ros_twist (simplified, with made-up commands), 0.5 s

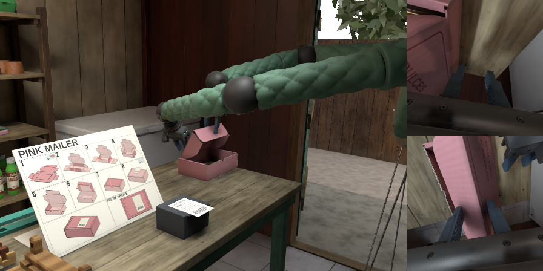R 862 148 186, 10 -1 -100, 99 -7 10, 41. L 983 184 90, -4 -52 -85, 100 -7 0, 36. Base. Camera 24 1490 538, 53 -81 -23, -83 -55 2

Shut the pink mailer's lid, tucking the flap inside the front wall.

right_twist: {linear: {x: -0.045, y: 0.003, z: -0.049}, angular: {x: -0.01, y: -0.22, z: 0.00}}
right_gripper: {position: 0.040}
left_twist: {linear: {x: -0.031, y: -0.059, z: -0.036}, angular: {x: 0.04, y: -0.01, z: 0.00}}
left_gripper: {position: 0.033}
cmd_vel: {linear: {x: 0.000, y: 0.000}, angular: {z: 0.000}}
